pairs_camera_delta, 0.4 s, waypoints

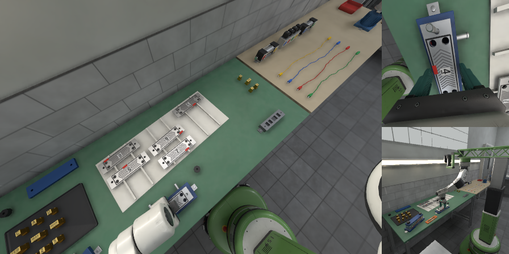R -83 326 509, 0 41 91, -61 -73 32, 66. Base. Head -37 66. Camera 1491, 0 -41 -91

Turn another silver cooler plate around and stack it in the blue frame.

position x=-8 y=-13 z=-15 rotation rx=+0.0 ry=-2.8 rz=-6.2 grip=+4 | base forward=+0 left=+0 turn_left=+0.0
